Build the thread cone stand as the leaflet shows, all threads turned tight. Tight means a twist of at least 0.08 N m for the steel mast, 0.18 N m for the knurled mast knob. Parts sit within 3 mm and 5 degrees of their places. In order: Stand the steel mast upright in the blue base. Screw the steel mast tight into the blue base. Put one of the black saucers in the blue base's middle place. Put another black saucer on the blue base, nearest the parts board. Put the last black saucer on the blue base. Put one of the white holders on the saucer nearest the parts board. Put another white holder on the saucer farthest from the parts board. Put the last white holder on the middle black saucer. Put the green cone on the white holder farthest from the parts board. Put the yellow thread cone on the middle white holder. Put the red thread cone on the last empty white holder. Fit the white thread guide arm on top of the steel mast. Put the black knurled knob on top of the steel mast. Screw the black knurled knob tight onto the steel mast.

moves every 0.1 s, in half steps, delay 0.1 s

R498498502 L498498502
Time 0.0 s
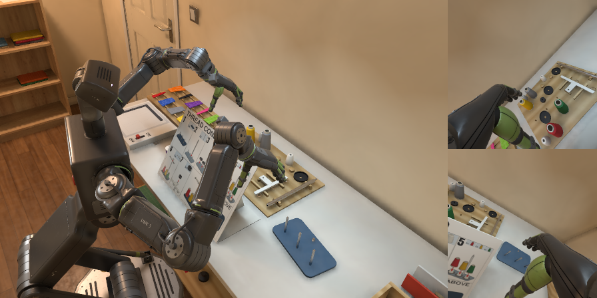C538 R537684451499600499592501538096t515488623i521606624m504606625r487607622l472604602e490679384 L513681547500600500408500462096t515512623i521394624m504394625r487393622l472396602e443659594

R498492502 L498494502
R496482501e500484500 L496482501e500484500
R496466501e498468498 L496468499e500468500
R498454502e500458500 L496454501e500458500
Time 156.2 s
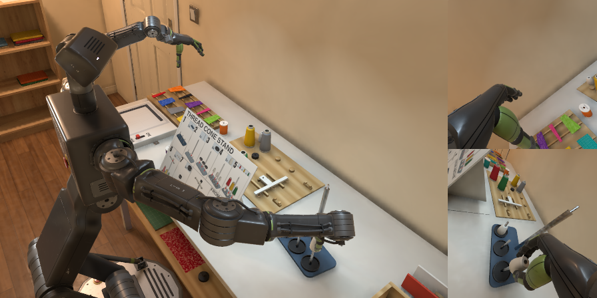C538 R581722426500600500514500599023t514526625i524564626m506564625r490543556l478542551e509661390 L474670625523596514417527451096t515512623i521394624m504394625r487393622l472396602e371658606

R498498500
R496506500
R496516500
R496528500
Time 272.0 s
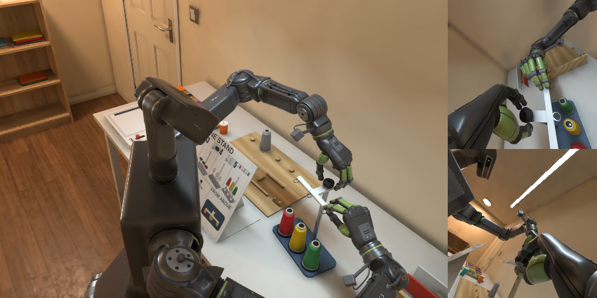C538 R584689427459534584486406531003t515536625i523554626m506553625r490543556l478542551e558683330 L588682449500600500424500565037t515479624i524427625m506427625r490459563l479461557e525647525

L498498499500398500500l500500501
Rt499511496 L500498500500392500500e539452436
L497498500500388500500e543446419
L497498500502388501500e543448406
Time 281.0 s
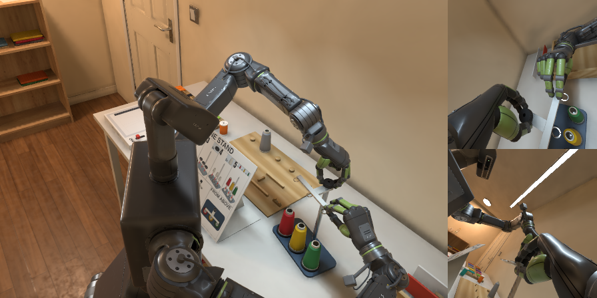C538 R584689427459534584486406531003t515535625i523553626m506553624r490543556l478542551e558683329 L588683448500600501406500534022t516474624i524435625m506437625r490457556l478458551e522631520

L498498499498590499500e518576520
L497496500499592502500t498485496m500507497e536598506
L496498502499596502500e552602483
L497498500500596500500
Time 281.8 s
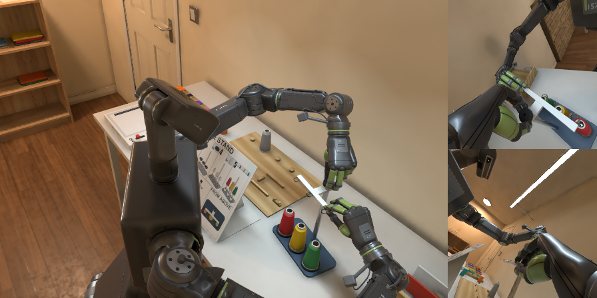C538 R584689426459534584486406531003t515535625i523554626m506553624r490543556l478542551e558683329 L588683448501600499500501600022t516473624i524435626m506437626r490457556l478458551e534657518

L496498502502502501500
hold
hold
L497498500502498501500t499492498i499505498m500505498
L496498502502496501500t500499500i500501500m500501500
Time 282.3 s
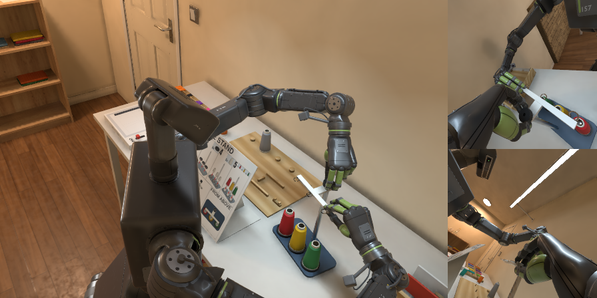C538 R584689426459534584486406531003t515535625i523554626m506553624r490543556l478542551e558683329 L588683448501600499502501600022t515473624i524435626m506436626r490457556l478458551e535657517

L496498502502494501500t500502500i500498500m500498500
L497498500502488501500t500504500i500496500m500496500
L497498500502466501500t500507500i500493500m500491500r500501502l500501501
L497498500500440500500t500504500i500494500m500492499r500501504l500501503
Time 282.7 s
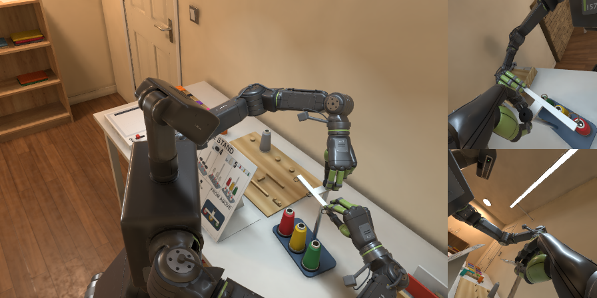C538 R584689427459534584486406531003t515535625i523554626m506553624r490543556l478542551e558683329 L588683448501600500496500600027t515475624i524432626m506433626r490457556l478458551e534657518

L497498500500420500500i500497500m500496499r500502507l501502506
L497498500500408500500e464466528
L497498500499404502500m500501500r500500504
L498496499499406502500r500500502l500500502
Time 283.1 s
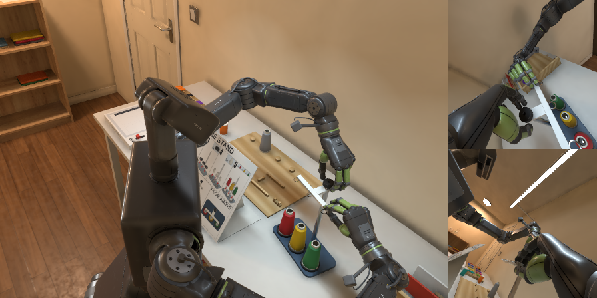C538 R584689427459534584486406531003t515535625i523553626m506553624r490543556l478542551e558683329 L588683449500600501452500588038t515479624i524427626m506426625r490459561l479460555e527652524

L500498500500406500500r500500502
L500498500500402500500r500500502l500500502
L498498499500396500500
Rt499512496i499491497m501501501 L498498499500392500500e542454436
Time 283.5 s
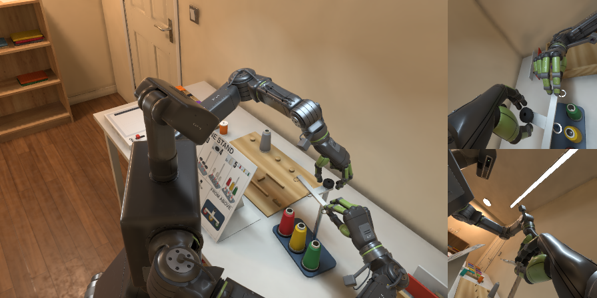C538 R584689427459534584486406531003t515535625i523553626m506553624r490543556l478542551e558683330 L588683449500600500403500526037t515479624i524427626m506427625r490460565l479461558e527644522

L497498500500388500500l500500501
L499498502500386500500e547458412
L496498499500388503500e534436399
L493498499500388503500e516416386
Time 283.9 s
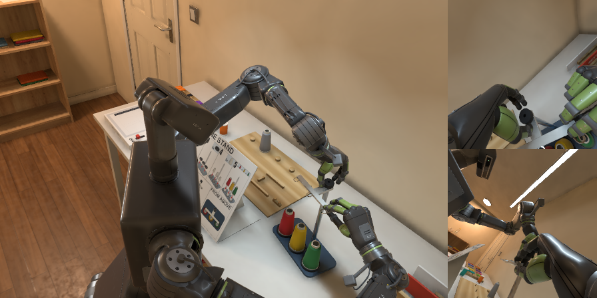C538 R584689427459534584486406531003t515536625i525554626m506553625r490543556l478542551e558683330 L588683449501600499415500447037t515479624i524427626m506427625r490459566l478461560e536635507

L494496501502386501500e505418380
L496496502502386501500e512458394
L497496500500392500500t500496500i500506500m500505500
L496500499500408500500e521512437
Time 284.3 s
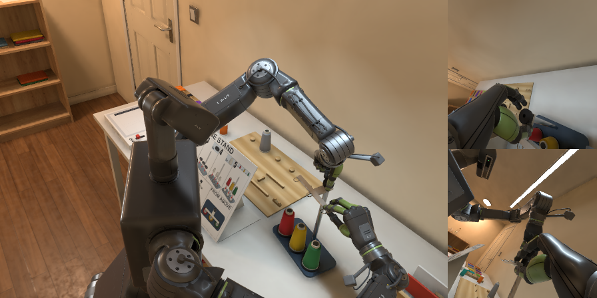C538 R584689426459534584486406531003t515536625i525554626m506554625r490543556l478542551e558683330 L588682449500600500483500401037t515479624i524427626m506427625r490459566l478461560e538620484

L496500502502430501500t500496500i500507499m500505500e512506450
L496496502500462500500t500499500i500507499m500505500
L496498502t500501500i500506500m500505500
Lm500505500
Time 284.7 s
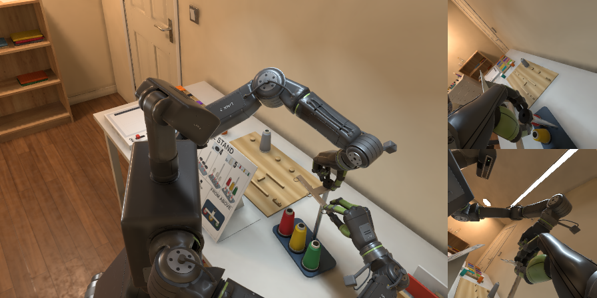C538 R585689426459534584486406531003t515536625i525554626m506554625r490543556l478542551e558683330 L588682449500600501534501406028t515476624i524434625m506433625r490459566l478461560e541621475

Li499498500m500505500
L497500500500500500500t500495499i499502499m500501499
Lt501489498i499505498m500503498r500500498l501500498
Lt501487498i499507499m500504498r500500497
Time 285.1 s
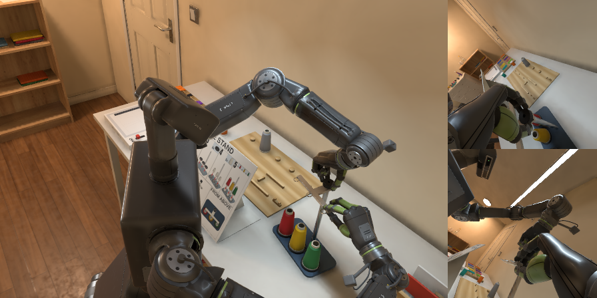C538 R584689426459534584486406531003t515536625i525554626m506554625r490543556l478542551e558683329 L587683449500600500536500407026t515477624i524436625m506437626r490459566l478461560e541622475

Lt501489498l501500497
Rt500511496i497490496 Lm500505498r500500497
L496498502500506500500t501489498i499507498r500500497l501500497
L497500500500532500500
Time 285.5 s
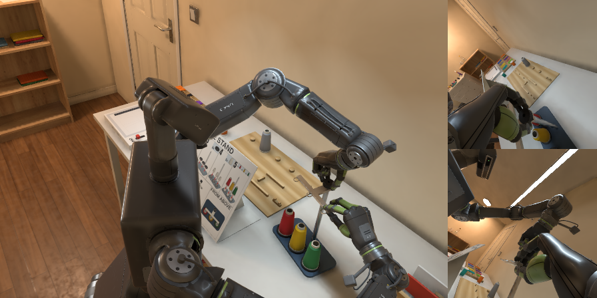C538 R584689426459534584486406531003t515536625i525554626m506553625r490543556l478542551e558683330 L588683449500600500536500407023t515475624i524437626m506437625r490459562l479461557e541622475

L499500502498562499500t500488497r499500497l500500498e484482523
L499498502498590499500l500500498
L499498502500608500500t500486497i499508498m499506498r500499497l500500498
L499498502500614500500l500499498
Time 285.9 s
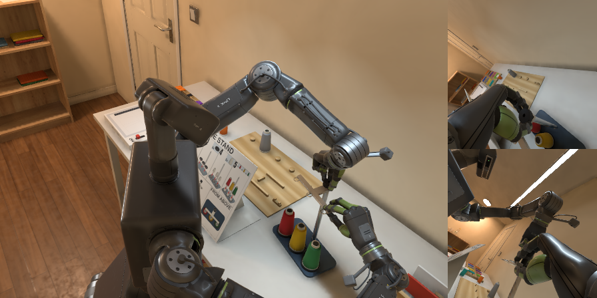C538 R584689427459534584486406531003t515535625i525553626m506553625r490543556l478542551e558683330 L588683449500600500494500400023t516475624i524437626m507437625r490460559l479461554e538618480

L499498502498614499500t500485496i499508497
L500498500498614499500i499509497r499499499l500499499
L500498500498614499500l500499499e462530600
L497498500500614500500r500499499
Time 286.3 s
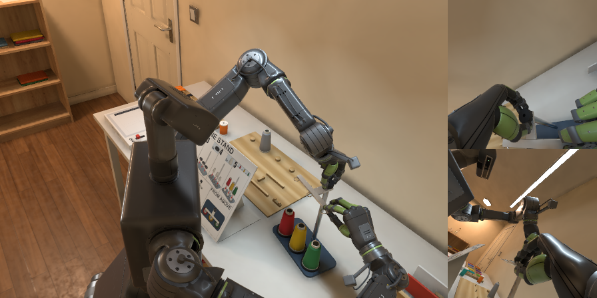C538 R584689427459534584486406531003t515535625i525553626m506553625r490543556l478542551e558683330 L588683449500600500421500439023t516475624i524438625m506437625r490459557l479460552e530619499

L497498500501612498500r500499499l500499499
L499498502498604499500e470554574
L497498500498596499500
L497498500500590500500
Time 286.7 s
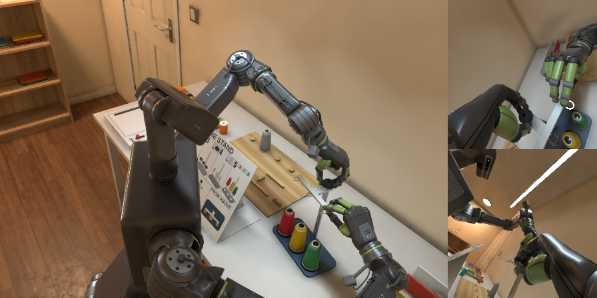C538 R584689427459534584486406531003t515535625i525553626m506553625r490543556l478542551e558683330 L588683448500600500401500517022t516475624i524438626m506437625r490457556l478458551e523629518

L497498500500588500500e508564525
L497498500499586502500e524582515
L499498502499592502500e544602497
L499498502499600502500t498485496i498509497e556598476
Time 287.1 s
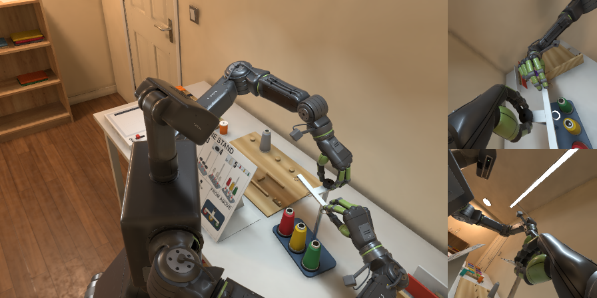C538 R584689427459534584486406531003t515535625i525553626m506553625r490543556l478542551e558683330 L588683448501600501433500574022t516475624i524437626m506437625r490457556l478458551e524642525

L496498502499596502500
L496498502499582502500
L497498500500554503500
L497498500500524503500
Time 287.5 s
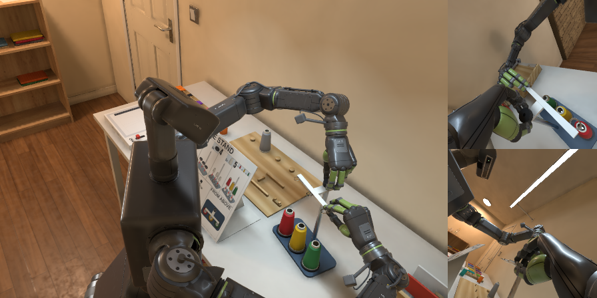C538 R584689427459534584486406531004t515535625i525553626m506553625r490543556l478542551e558683330 L588683448501600500494501600022t516474624i524436626m506437625r490457556l478458551e534656519

hold
hold
L496498502500498503500t498488497
L497498503500496503500t499495499i499504499m500503499
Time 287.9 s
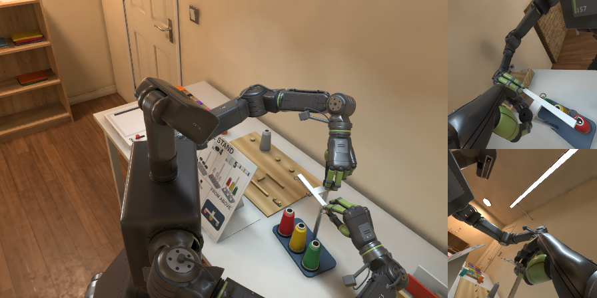C538 R584689427459534584486406531004t515535625i525553626m506553625r490543556l478542551e558683330 L588683448501600499505501600022t516474624i524436626m506437625r490457556l478458551e535657516

L497498503500492503500t500501500i500499500m500499500
L499498502502486501500t500503500i500498500m500498500
L499498502502464501500t500505500i500496500m500496500
L497498500500440503500t500506500i500491499m500492499r500502502l500501501
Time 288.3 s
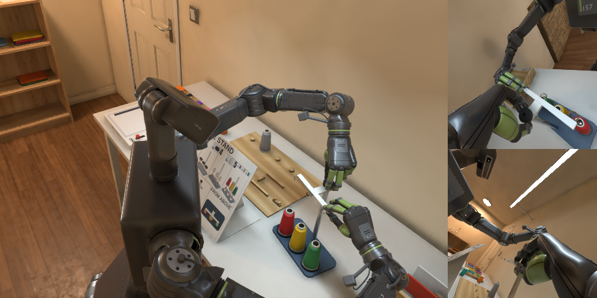C538 R584689427459534584486406531004t515535625i525553626m506553625r490543556l478542551e558683330 L588683448501600500499500600026t515476624i524434626m506434626r490457556l478458551e535657518

L497498500500420503500t500502500i499492499r500502506l501502505e461474535
L497498500500408500500i500495499m500496500r500500505l500501504
L497498500500406500500i499500500r500500503l500500504e470458517
L498498499499406502500i500502500m501500500r500500502l501501504
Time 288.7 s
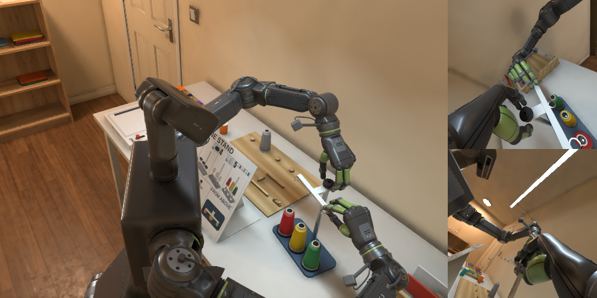C538 R584689427459534584486406531004t515535625i525553626m506553625r490543556l478542551e558683329 L588683449500600501446500584038t515479624i524425625m506427625r490459561l478460555e527652524

L500498497499406502500r500500502
L498498499500404500500r500500502l501501503
L498498499500400500500r500500502
L498496499500394500500r500500502l500500501e538452441
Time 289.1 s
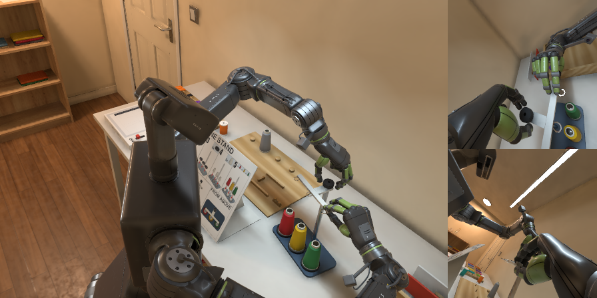C538 R584689427459534584486406531004t515535625i525553626m506553625r490543556l478542551e558683330 L588683449500600500405499530037t515479624i524427625m507427625r490459563l479461559e526643523

L498498499500388500500r500500502e543444422
L497498500500384500500e546450409
L496498499502384501500r500501501e543456401
L496498499500384503500e527436388
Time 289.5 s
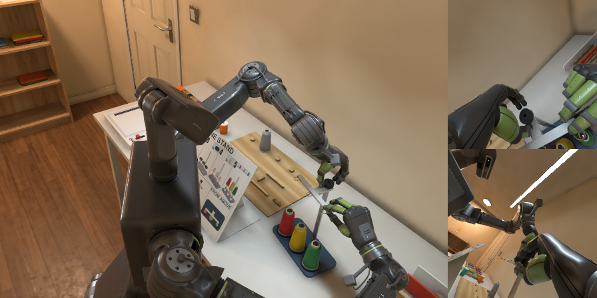C538 R584689427459534584486406531004t515535625i525553626m506554625r490543556l478542551e558683330 L588683449500600499408500461037t515479624i524427625m507427625r490459565l479461560e534633508

L494500501500384503500e508422377
L494496501502382501500e510450387
L496494499502384501500t500498500i500502500m500503500
L496498499502400501500t500496500i500504500m500504500e526518436
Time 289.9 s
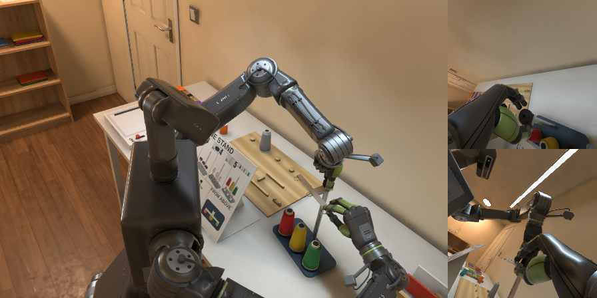C538 R584689427459534584486406531004t515535625i525553626m506554625r490543556l478542551e558683330 L588683449500600500482500402037t515479624i524427625m507427625r490460566l479461560e538620484

L496502502502420501500m500504500e515510447
L496498502500450500500t499496500i500504500m500504500
Lt500502500i500504500m500504500
Rt501512496i497490496m500499499 Lt500502500i500504500m500504500
